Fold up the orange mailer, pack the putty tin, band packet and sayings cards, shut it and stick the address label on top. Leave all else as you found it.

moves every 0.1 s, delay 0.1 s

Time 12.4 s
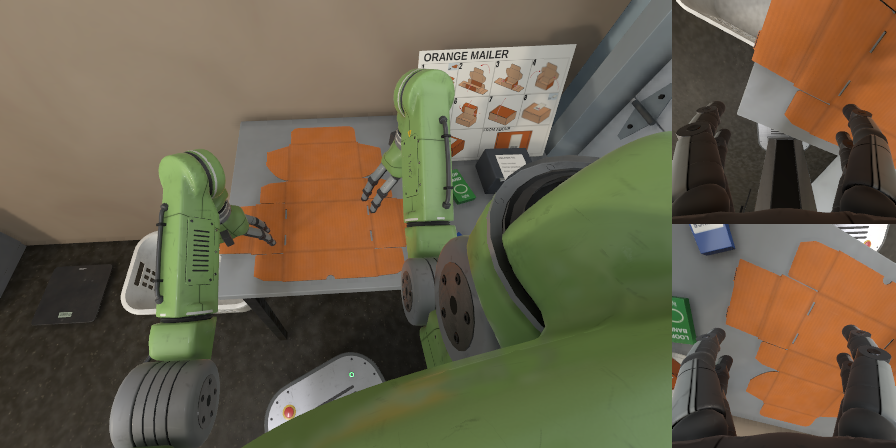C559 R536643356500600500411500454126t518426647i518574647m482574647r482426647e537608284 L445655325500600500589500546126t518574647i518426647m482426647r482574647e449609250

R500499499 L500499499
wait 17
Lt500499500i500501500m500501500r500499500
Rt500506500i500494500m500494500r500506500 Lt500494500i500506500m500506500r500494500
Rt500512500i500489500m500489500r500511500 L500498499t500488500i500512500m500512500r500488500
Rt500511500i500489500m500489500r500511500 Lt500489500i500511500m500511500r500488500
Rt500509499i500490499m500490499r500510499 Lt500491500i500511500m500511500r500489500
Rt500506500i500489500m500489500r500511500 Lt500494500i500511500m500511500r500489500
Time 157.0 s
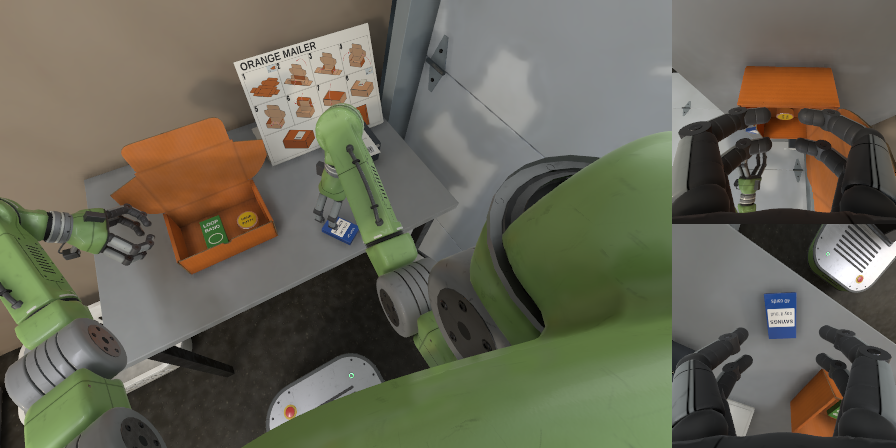C559 R503657354499600501450500413079t518453646i518547646m482547646r482452646e531614284 L393656335557577529455500589026t518521631i518479630m482479630r482521630e410613261

hold
hold
hold
R501516499t500499500i500501500m500501500
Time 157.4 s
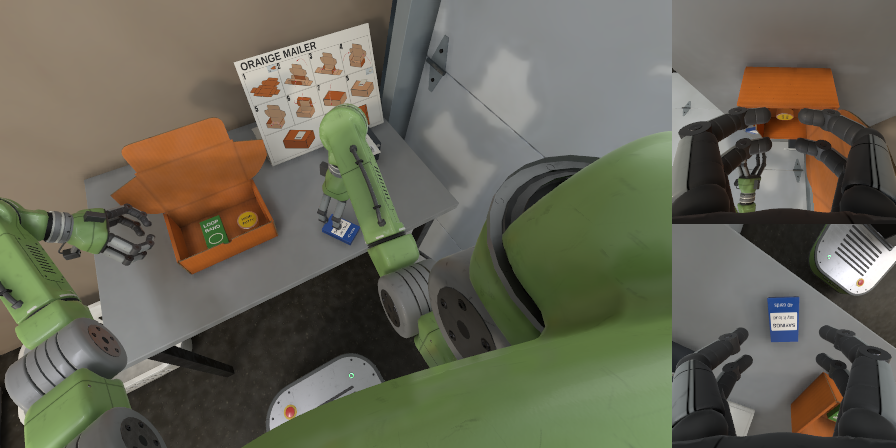C559 R504658354500600500451500413079t518453646i518547646m482547646r482452646e532614284 L393657335557576529454500589026t518521631i518479630m482479630r482521630e411613261

R501533499
R502541499499499499500
R501538500
R501534499
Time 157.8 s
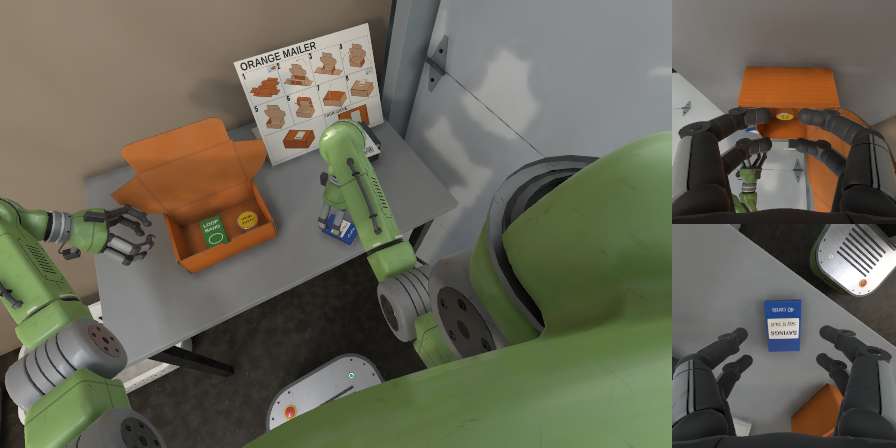C559 R504668354500600500451500413080t518452646i518548646m482548646r482452646e532619283 L393656335557577529454500589026t518521631i518479630m482479630r482521630e411614261

R501530498
R501522498
R501516499
hold
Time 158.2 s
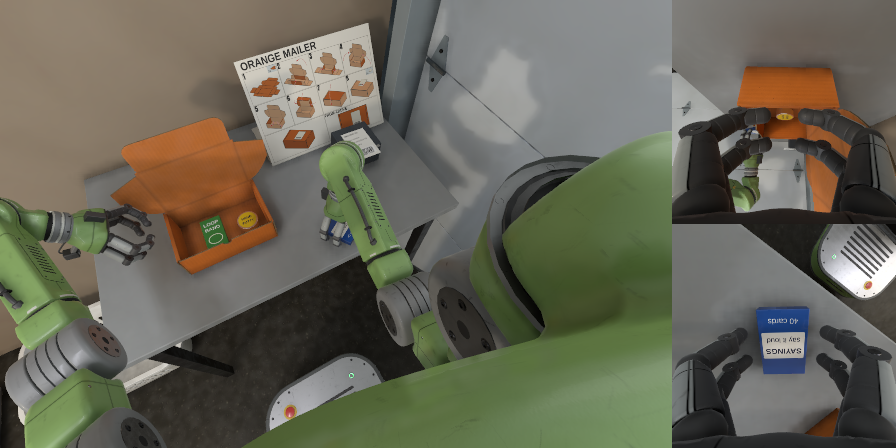C559 R505682354501600499451500413080t518452646i518548646m482548646r482452646e532625282 L393656335557577529454500589026t518521631i518479630m482479630r482521630e411614261

hold
R500500500
hold
Rt500503500i500497500m500497500r500503500
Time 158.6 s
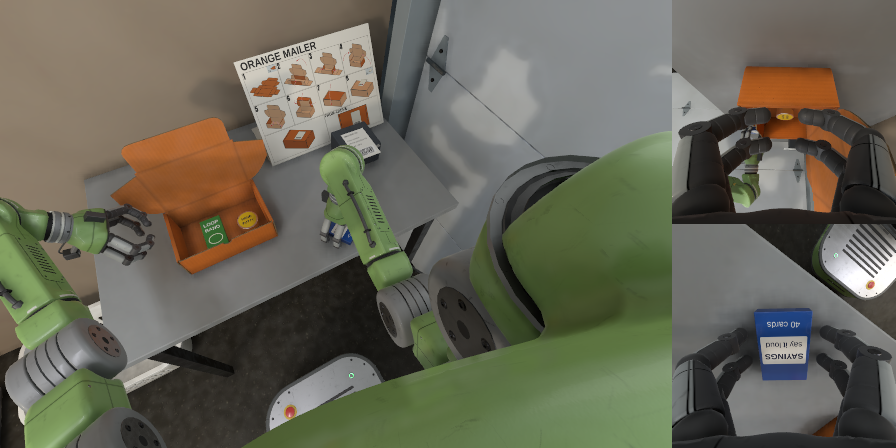C559 R505683354500600500451500413080t518452646i518548646m482548646r482452646e532625282 L393657335557577529454500589026t518521631i518479630m482479630r482521630e411614261

R501499499t500505500i500495500m500495500r500505500
Ri500495500m500495500r500505500
Rt500504500i500495500m500495500r500505500
Rt500504500i500495500m500495500r500505500
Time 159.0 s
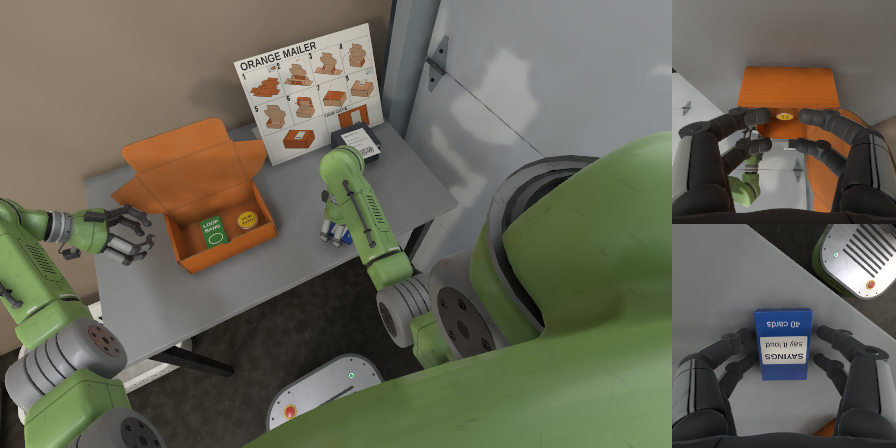C559 R505683354500600500451500413071t518456646i518544646m482544646r482457646e532625282 L393656335557577529454500589026t518521631i518479630m482479630r482521630e411614261

Rt500505500i500495500m500495500r500505500
Rt500505500i500495500m500495500r500505500
Rt500505500i500495500m500495500r500505500
Rt500505500i500495500m500495500r500505500
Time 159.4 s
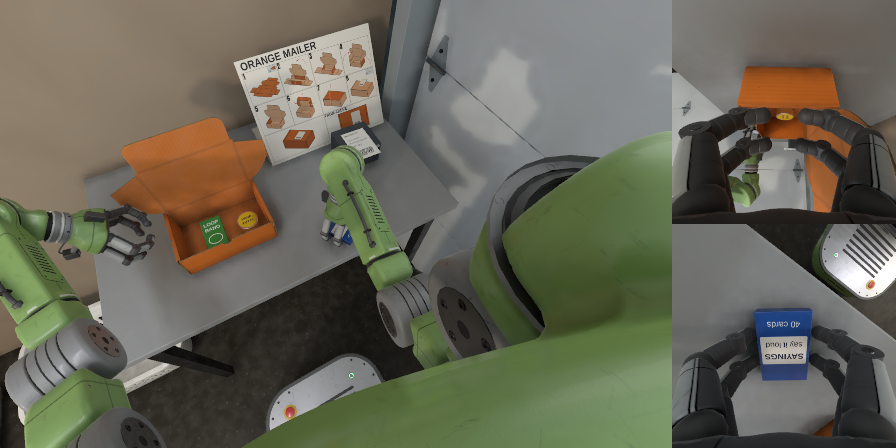C559 R505683354500600500451500413059t518463646i518537646m482537646r482463646e532625282 L393656335557577529454500589026t518521631i518479630m482479630r482521630e411614261

Rt500505500i500495500m500495500r500505500
Rt500501500i500499500m500499500r500501500
Rt500505499i500491499m500491499r500509499
Rt500511498i500483497m500483497r500517497
Rt500515497i500478495m500478495r500522495
R501498499
R501492499i500480495m500480495
R500484499
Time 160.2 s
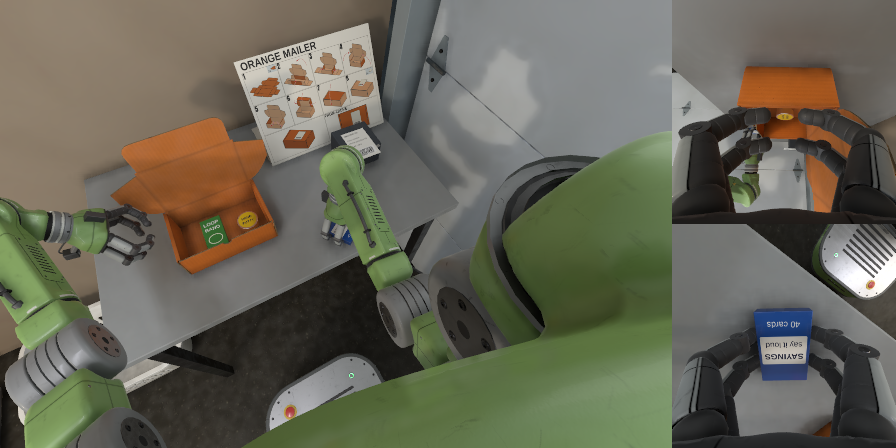C559 R505683354501600500451500413053t518466647i518534646m482534646r482466647e532625282 L393656335557577529454500589026t518521631i518479630m482479630r482521630e411614261

R500472500
R500462499
R498456499500501500500
R494457499500502500500
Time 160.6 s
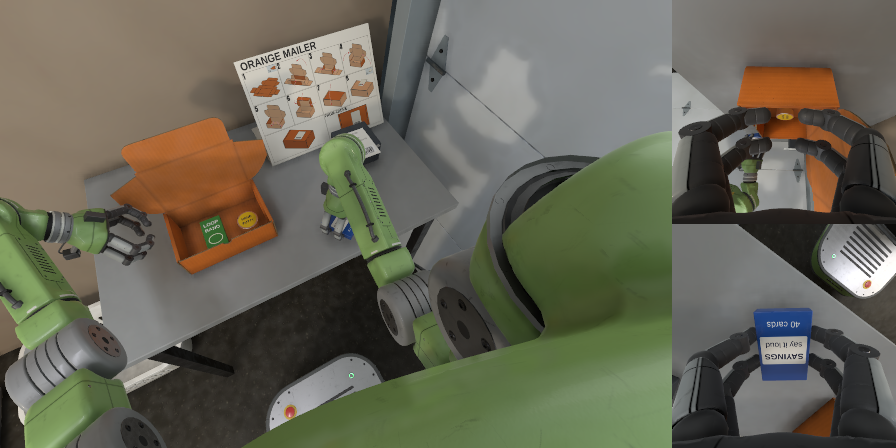C560 R505673354500600500451500413053t518466647i518534646m482534646r482466647e532621282 L393657335557577529454500589026t518521631i518479630m482479630r482521630e411613261

R479463498499504500500
R462472498499507500500
R449484497500509500500
R443495496500511500500
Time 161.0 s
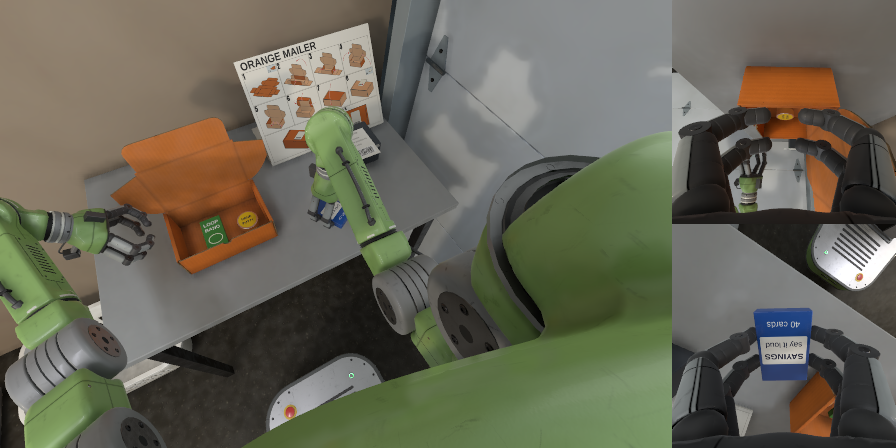C559 R493657354501600500445500417052t518466647i518534646m482534646r482466647e526611288 L393656335557577529454500589026t518521631i518479630m482479630r482521630e411613261

R440499495500512500500e472493517
R440500495500512501500e469493518
R440500495500511501500e467493517 Le499499501
R441500496500511501500
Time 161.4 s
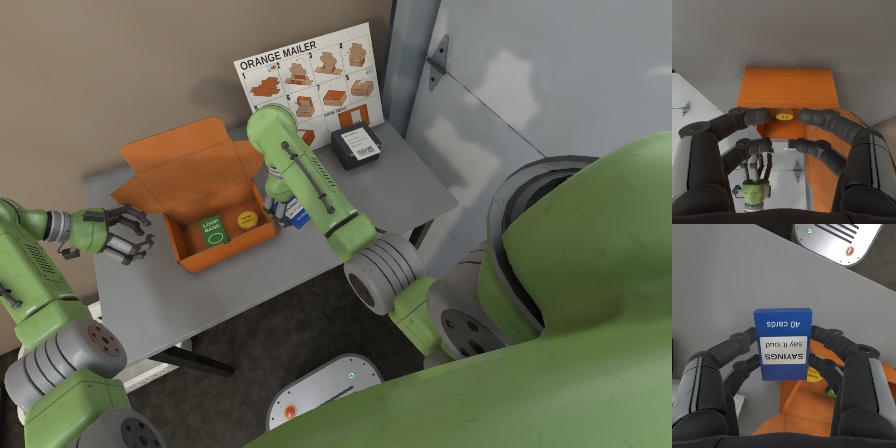C560 R469656352501600499432501427052t518466647i518534646m482534646r482466647e514607294 L393656335557577529454500589026t518521631i518479630m482479630r482521630e411613261

R440500496501512501500
R440500496501512502500
R439500496501512502500
R440500496501512501500
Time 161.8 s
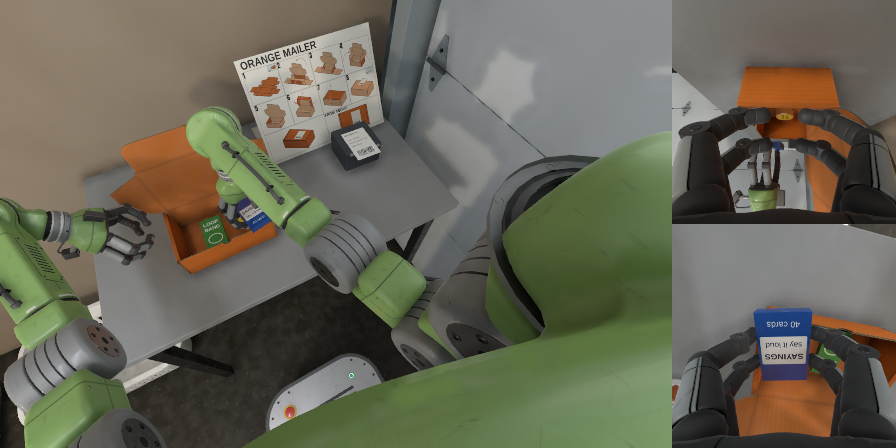C560 R447657351502600499422501438052t518466647i518534646m482534646r482466647e502603299 L393656335557577529454500589026t518521631i518479630m482479630r482521630e411613261

R441500496501511501500
R445500496501510502500
R465499497501507502500
R487499499
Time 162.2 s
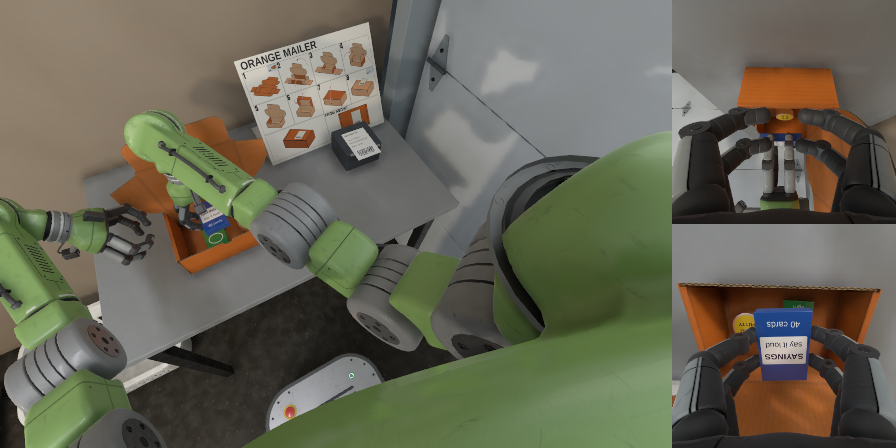C560 R422657350502600499413501451052t518466647i518534646m482534646r482466647e484593305 L393656334557577529454500589026t518521631i518479630m482479630r482521630e411613261

R500499500
hold
R502499500
R501500500500500501500
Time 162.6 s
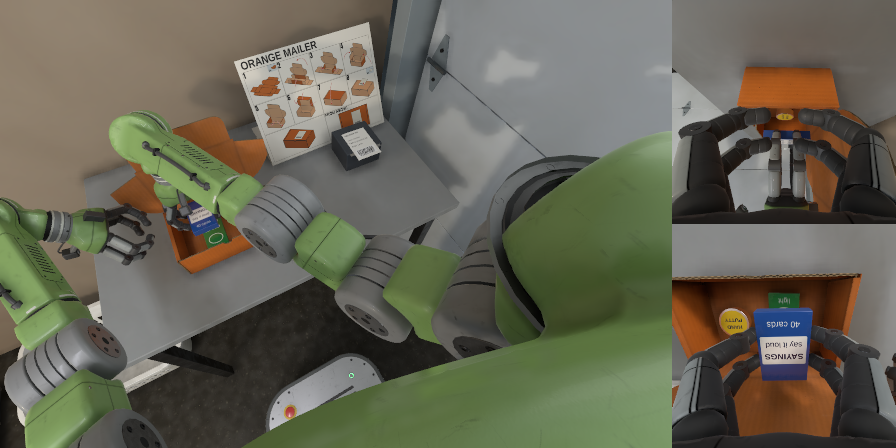C560 R418657350501600500412501453052t518466647i518534646m482534646r482466647e482592305 L393656335557577529454500589026t518521631i518479630m482479630r482521630e411613261

R501502500 Le499494502
R501513500
R502526500
R503534500500501501500
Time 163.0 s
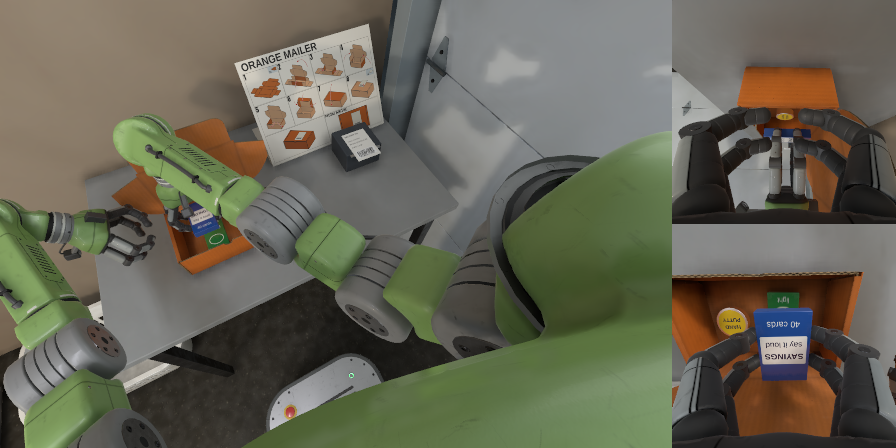C559 R418663350500600500412500453052t518466647i518534646m482534646r482466647e482595306 L393658335558576529455500589026t518521631i518479630m482479630r482521630e412613261

R502531501
R502527500
R502523499
R501517499
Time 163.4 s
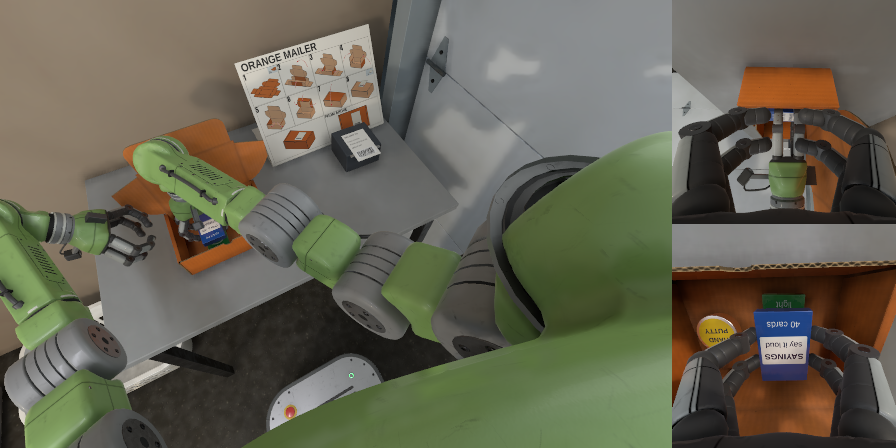C560 R418675350500600499411500454052t518466647i518534646m482534646r482466647e481599306 L393657334557576529454500589026t518521631i518479630m482479630r482521630e411613261

R502512499
R501505499
hold
R502500499
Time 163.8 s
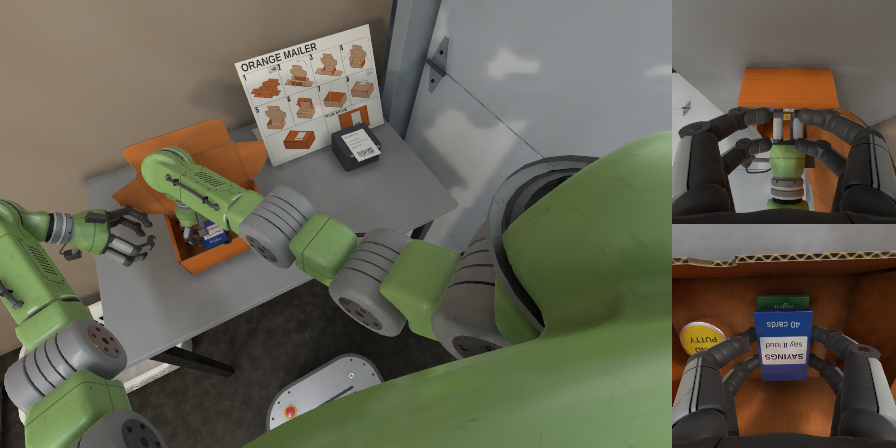C560 R418680350500600500411500454052t518466646i518534646m482534646r482466647e481600307 L393657334557576529454500589026t518521631i518479630m482479630r482521630e412613261

hold
Rt500510498i500485497m500485497r500516497
R502501499t500503499i500495499m500495499r500505499
Rt500499500i500501500m500501500r500499500
Rt500499500i500501500m500501500r500499500
R502499499t500498500i500502500m500502500r500499500
R502490499t500498500i500502500m500502500r500498500
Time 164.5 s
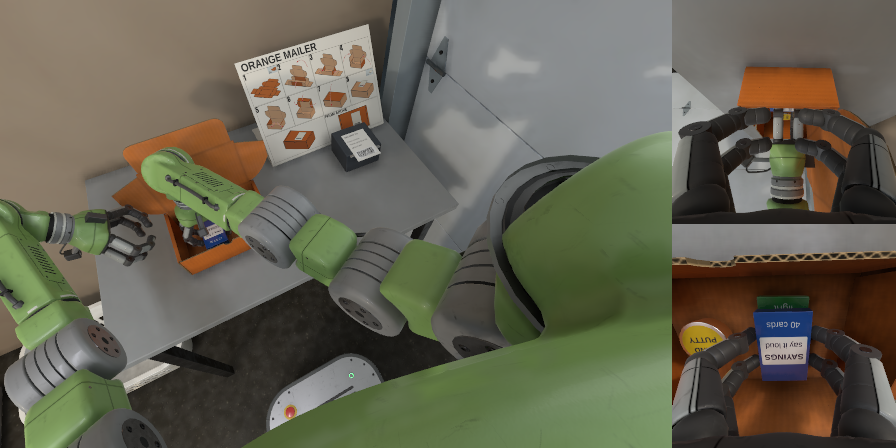C559 R418680350499600500411499454056t518464646i518536646m482536646r482464647e481600307 L393657335557576529454500589026t518521631i518479630m482479630r482521630e411613261

R502479500t500495500i500505500m500505500r500495500
R502466500
R503457499
R507453501498503502500
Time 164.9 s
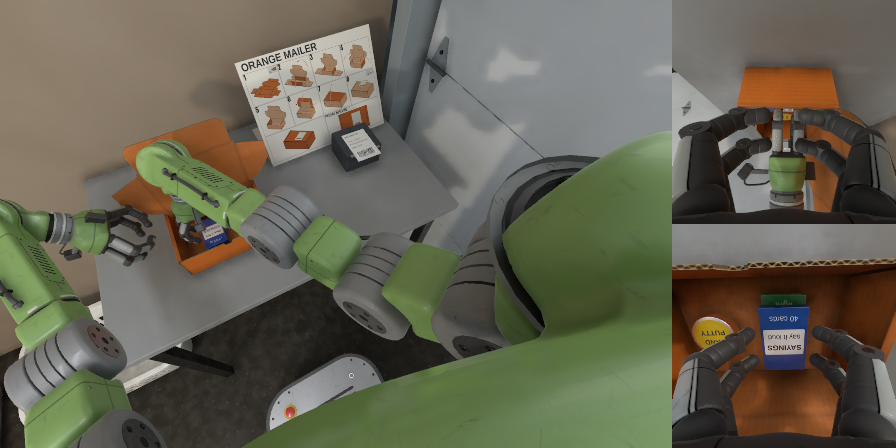C560 R419672350499600500411499454064t518460646i518540646m482540646r482460647e482598306 L393657334557576529454500589026t518521631i518479630m482479630r482521630e412613261

R514454505496507505500
R529460512492514510500
R543466518489521515500
R551470521487525518500
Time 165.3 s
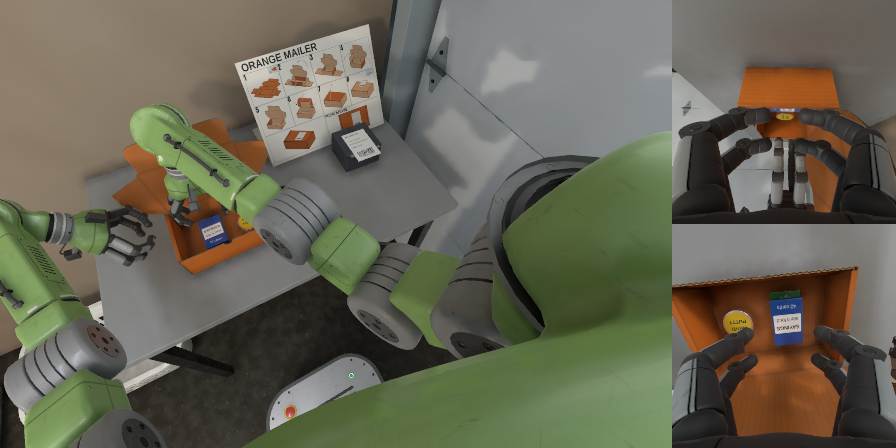C559 R424654352491599496407490463066t518459646i518541646m482541646r482459647e490594306 L393657335558576529455500589026t518521631i518479630m482479630r482521630e412613261

R552470521486526519500
R551471520486526519500
R550472520486526519500e544504498
R549472520486526519500e540509497 Le499499501
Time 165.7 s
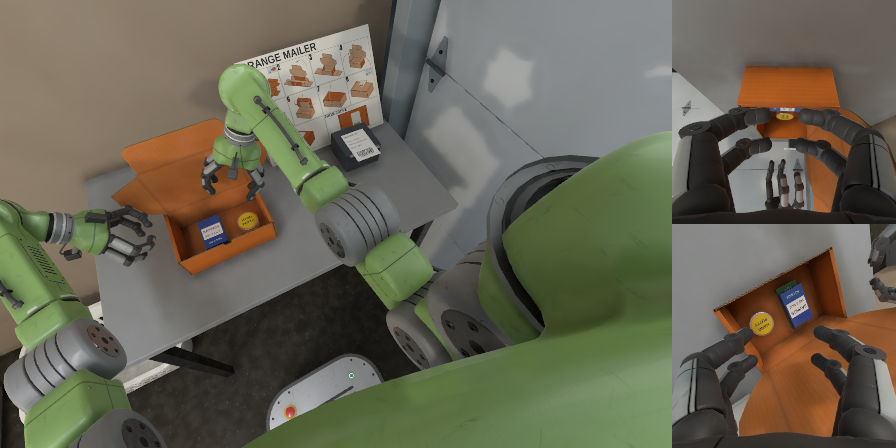C560 R445640361458590488409458507066t518459646i518541646m482541646r482459647e515596304 L393657334557576529455500589026t518521631i518479630m482479630r482521630e411613261

R549472520486526519500e536514496 Le499498501
R549473519486526519500
R546475517487524518500
R530483511492515512500
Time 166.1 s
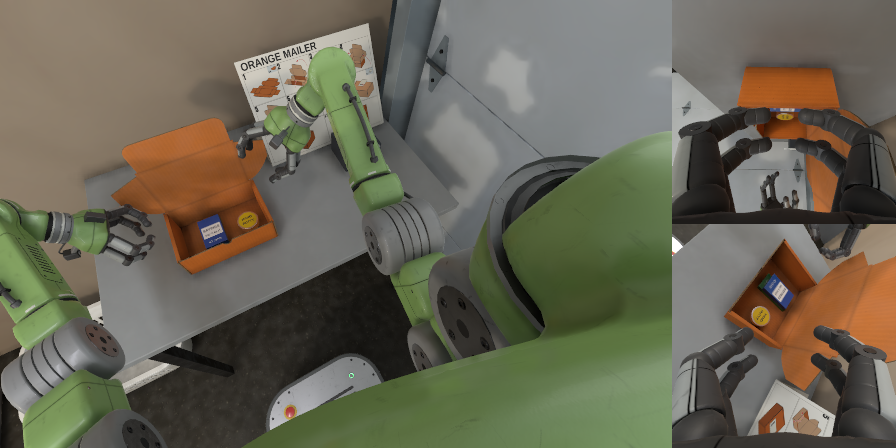C560 R464628370432573493433441546066t518459646i518541646m482541646r482459647e529600300 L393657334557576529455500589026t518521631i518479630m482479630r482521630e411612261

R513493505497506505500
R502499501499501501500
hold
hold
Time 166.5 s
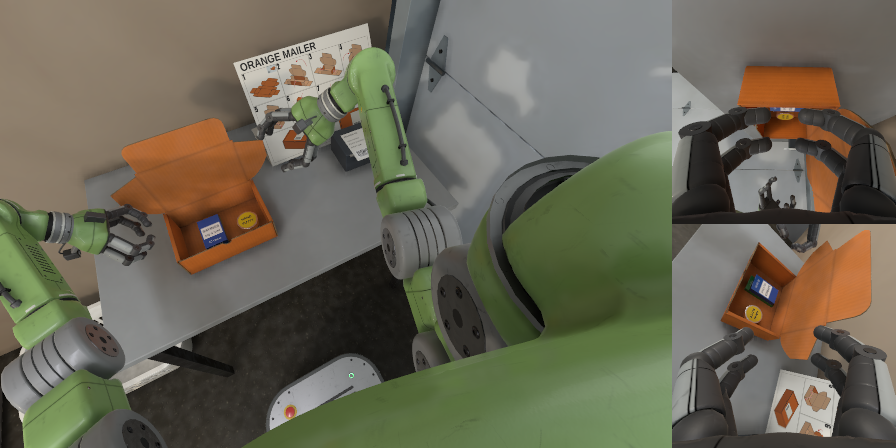C559 R469625372426567497443439555066t518459646i518541646m482541646r482459647e531600300 L393657335557577529454500589026t518521631i518479630m482479630r482521630e411612261

hold
hold
hold
hold
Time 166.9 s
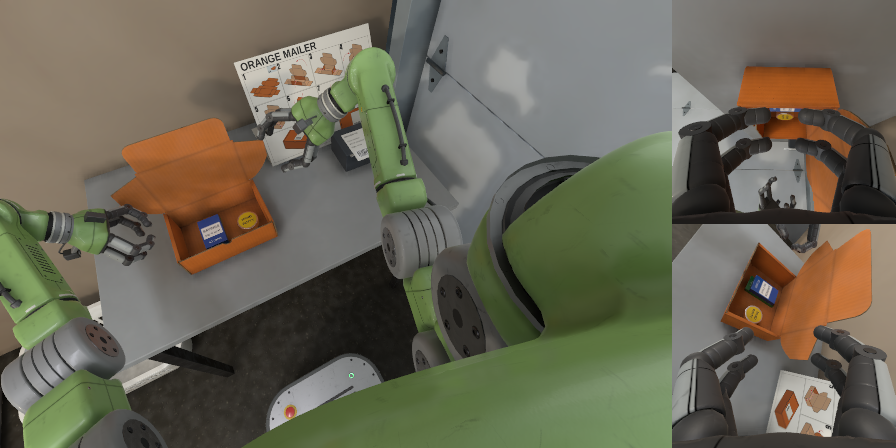C560 R469625372426567496443439555066t518459646i518541646m482541646r482459647e531600300 L393657335557577529454500589026t518521631i518479630m482479630r482521630e411612261

R500499498
hold
hold
hold
R487493509487503499500t500506500i500494500m500494500r500506500e491490525 L507511501
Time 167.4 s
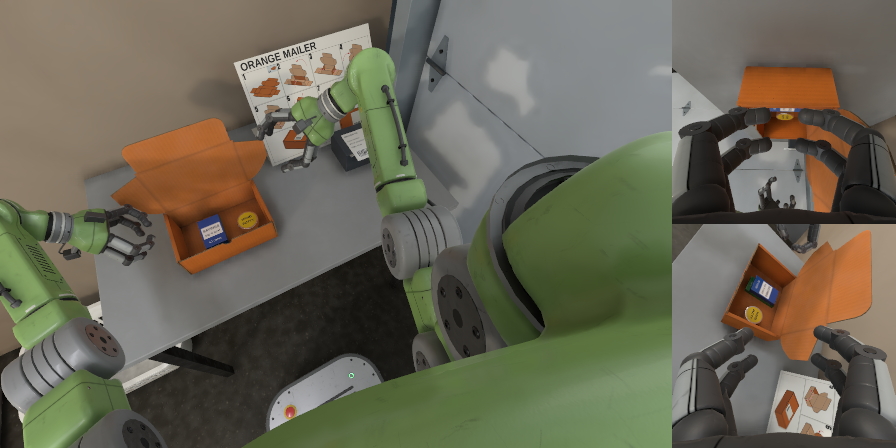C560 R469625372426567496443439555066t518459646i518541646m482541646r482459647e531600300 L393657335557577529454500589026t518521631i518479630m482479630r482521630e411612261

R473486518473506498500t500511500i500489500m500489500r500511500e482479549 L512523503e503508502
R466482524466507497500t500512500i500488500m500488500r500512500e476472561 L512527504e507513499
R465482525465508497500t500512500i500488500m500488500r500512500 L508520503500499501500e506511499
R467483522467508497500t500501500i500499500m500499500r500502500 L506515500
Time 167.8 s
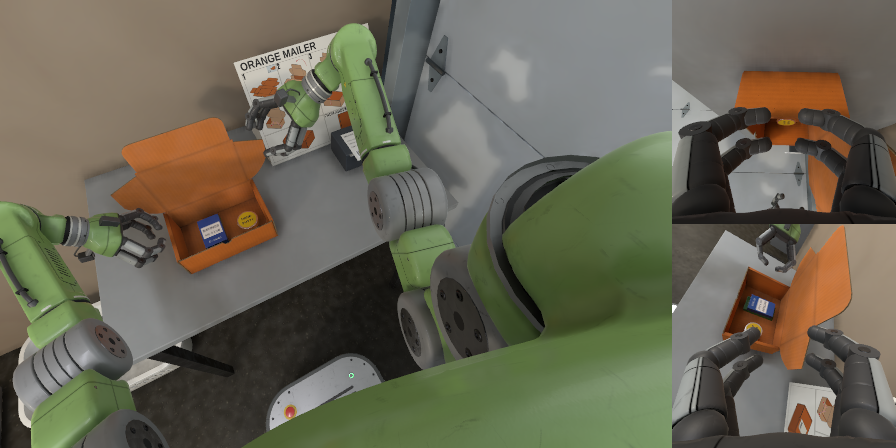C560 R458619379427564477446466577045t518470647i518531646m482531647r482469647e523588322 L396664336557577529455500589026t518521631i518479630m482479630r482521630e413616261

R469482518471507498500t500505499i500492499m500492499r500508499 L504508500
R473487512475506498500t500503500i500497500m500497500r500503500 L504508498
R477496503485504499500i500495500m500495500r500505500 L503508499
R481505495494503500500t500501500i500499500m500499500r500502500 L503508500
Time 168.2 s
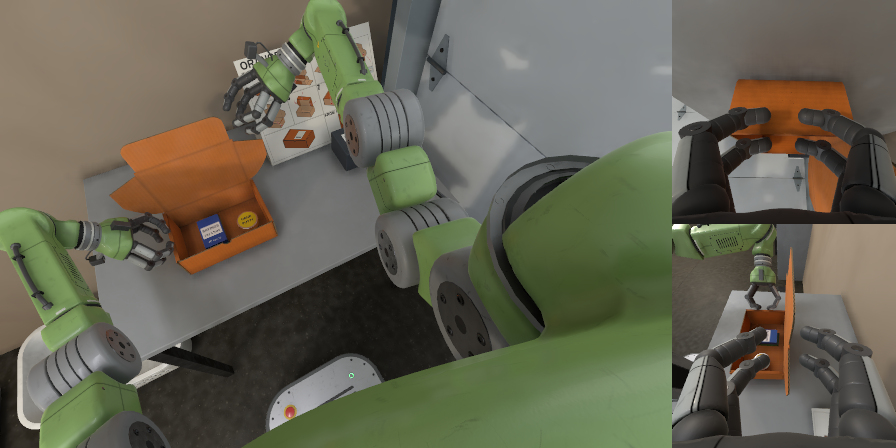C560 R447614385426554460452499588034t518475646i518525646m482525646r482475646e517576336 L398668336557577529454500589026t518521631i518479630m482479630r482521630e415618260

R483511490t500506499i500490498m500490498r500510498 L502507499r500501501
R484511490t500502500i500498500m500498500r500501500
R484512491t500504499i500494498m500494498r500506498 Lm500500502r500501502
R486510493t500498501i500503501m500503501r500497501
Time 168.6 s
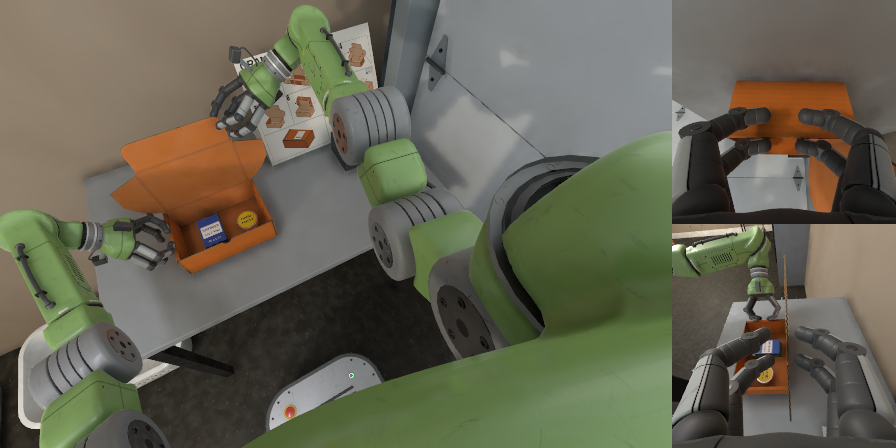C559 R439617383425552459454504589024t518480646i518519645m482519645r482481646e512578336 L398669337557577530454499589026t518521631i518479630m482479629r482520629e414618261

R492506495 Lm500500503r500502502
R497502498t500498501 Lr500502503
hold
R500500500 Lm500501504r500503503
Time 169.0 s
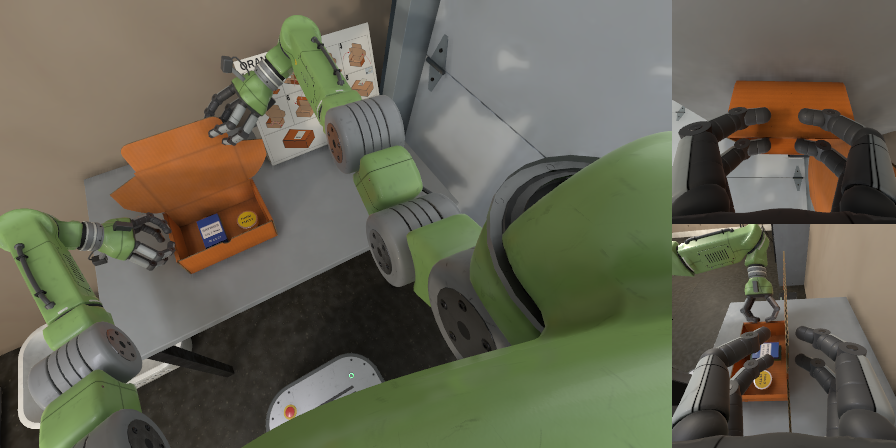C559 R436619381425552459454503589027t518478647i518521646m482521646r482479646e511581335 L398669337557577530454499589026t518521631i518479630m482479629r482520629e414618261

hold
Lr500503503
Lr500503503
hold
R499501501
Lm500500504r500504503
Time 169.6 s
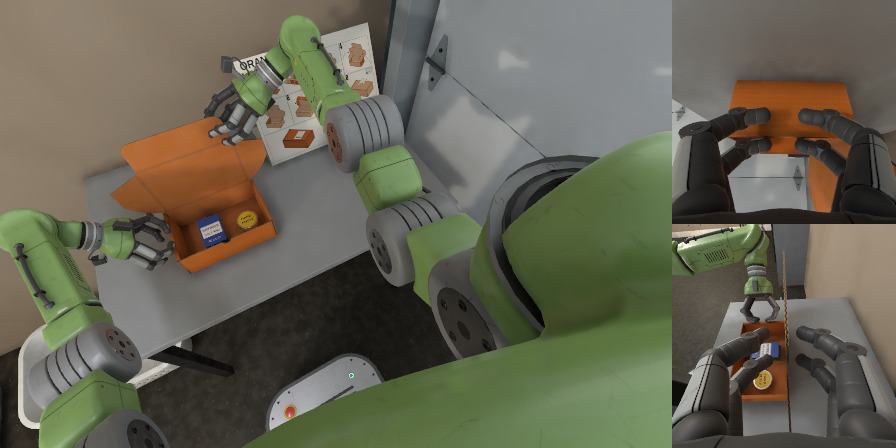C559 R435619381425552459454503589028t518478647i518522646m482521646r482479646e511581335 L398669337557576530454499589026t518521631i518479630m482479630r482520630e414618261

hold
hold
Rt500504500i500497500m500497500r500504500
Rt500505500i500496500m500496500r500505500 Lm500499503
Rt500505500i500496500m500496500
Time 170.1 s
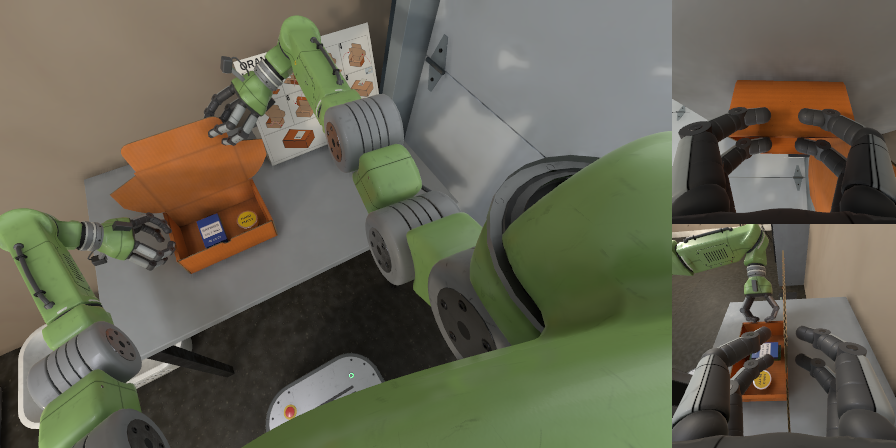C559 R435620382425552459454503589025t518480647i518521646m482520646r482480647e510581336 L398669337557576530454499589026t518521631i518479630m482479631r482520631e413618261

Rt500505500i500496500m500496500r500505500 Lr500505502
Rt500505500i500496500m500496500r500505500
Rt500505500i500496500m500496500r500505500
Rt500505500i500496500m500496500r500505500
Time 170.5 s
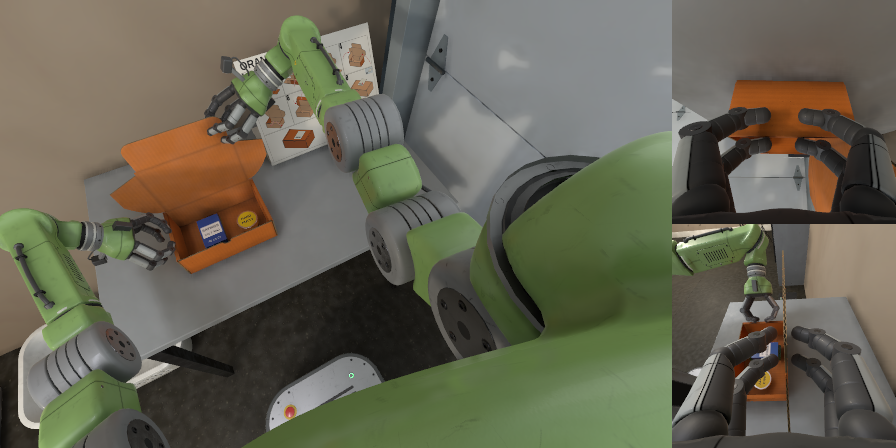C559 R435620382425552459454503589013t518486647i518516646m482516646r482486647e510580336 L398669337557576530454499589026t518521631i518479630m482479630r482520630e413618261

Rt500505500i500496500m500496500r500505500
Rt500505500i500496500m500495500r500505500 Lm500498503
Rt500505500i500496500m500495500r500505500
Rt500504500i500495500m500495500r500505500
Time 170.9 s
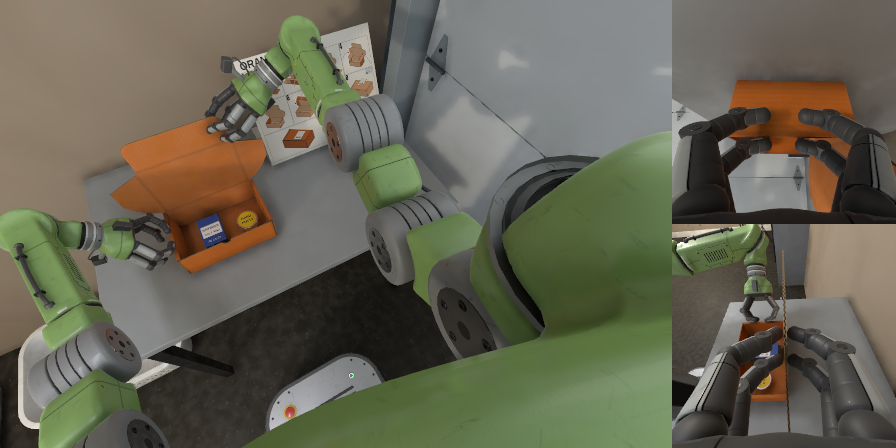C559 R435620382425552459454503589003t518493647i518511646m482511647r482492647e510580336 L398669337557576530454499589026t518521631i518479630m482479630r482521630e413618261

Rt500501500i500495500m500501500 Lm500498504r500505503
Rt500507496i500491496m500490495r500509495 Lr500506503
Rt500518490i500477487m500475486r500523486
Rt500526483i500465476m500464476r500535475
Rt500526483i500464475m500463475r500535474
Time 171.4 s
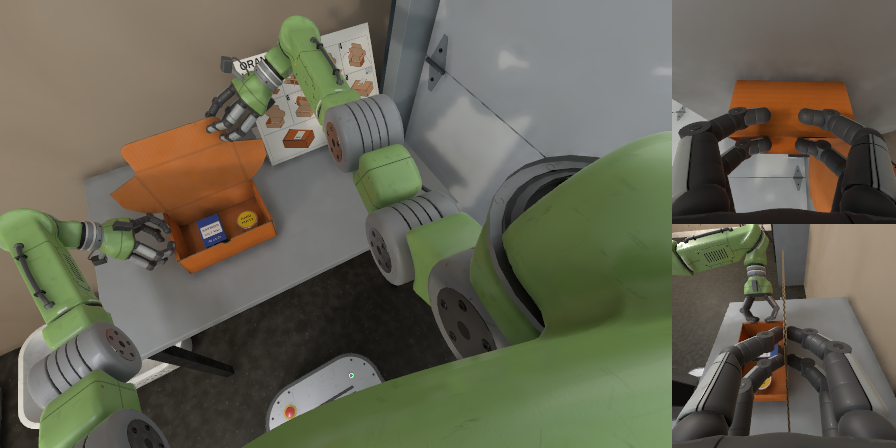C559 R435620382425552459454503589000t518495646i518508646m482509646r482495646e510581336 L398669337557576530454499589026t518521631i518479630m482479630r482521630e414618261

R500500499502500501500i500465476r500534475
R502500497508500504500m500464476e505523488 Le501501501
R503501495514500507500e509541480 Lm500498504e501500501
R504501493517500509500t500525484e511544477 Lm500498504e501500501
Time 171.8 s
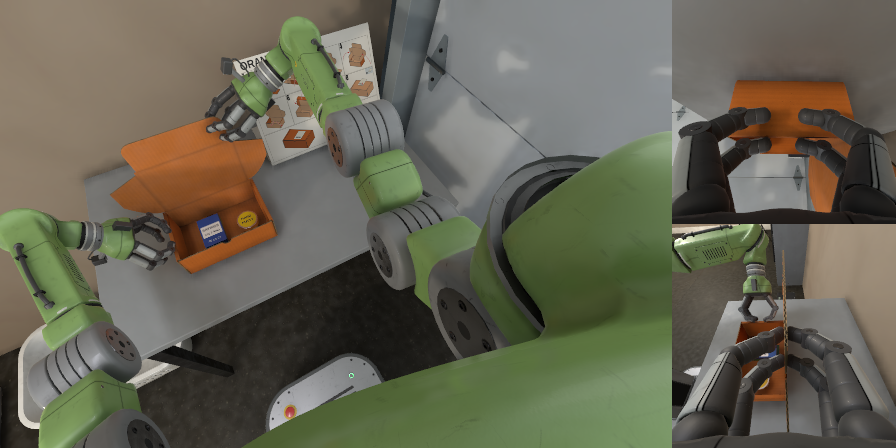C559 R435620381424552462454498589000t518496646i518508646m482508646r482495646e511584333 L398669337557576530454499589026t518521631i518479630m482479630r482521630e414617261

R504501493518500509500
R504502493518500510500
R504502494517499510500
R503503494517499509500
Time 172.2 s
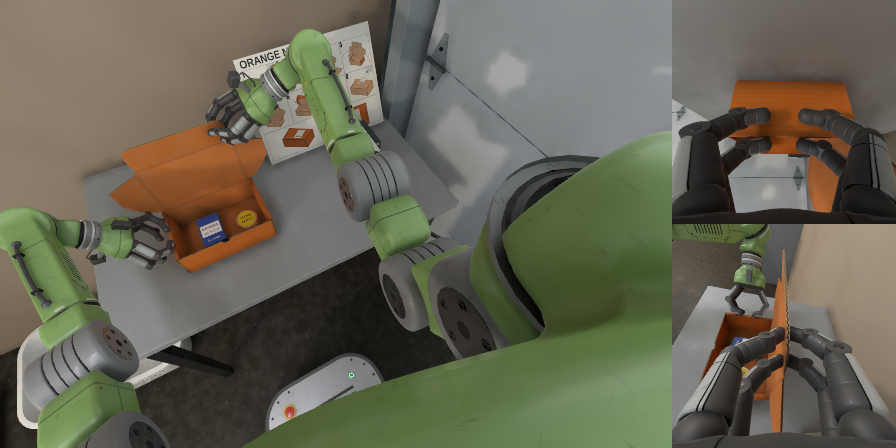C559 R437619379417550475457471585000t518497645i518509646m482507645r482494646e516599323 L398668337557576530454499589026t518521631i518479630m482479630r482521631e414616261

R503504495518500509500t500523485i500463475m500467477r500536474 Lm500497504
R503505495518500510500 Lr500505503
R503506496518499510500
R503506496518499510500 Lr500504503
